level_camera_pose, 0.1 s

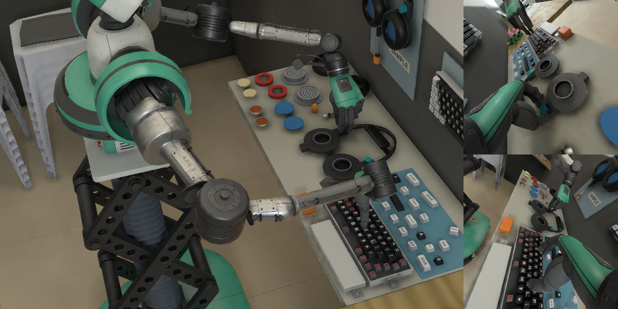R 197 1165 1097, -1 100 1, 5 -1 100, 64, tips 15 7 125, 24 86 126, 7 86 126, -10 40 66, -22 39 59. L 193 1216 1461, 0 100 0, -29 0 96, 18, tips 15 -29 125, 24 -62 126, 7 -64 126, -10 -42 58, -22 -41 53. Base. Camera 1249, -6 66 75, 100 9 0
R549791524499600501505499600064t500500500i500500500m500500500r500500500l500500500 L548804615500600500471500596018t500500500i500500500m500500500r500500500l500500500 B500500500

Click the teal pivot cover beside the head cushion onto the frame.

Rl501500499 L548803615500600500471500596027t500504499i500495500m500496500r500500502l500501504
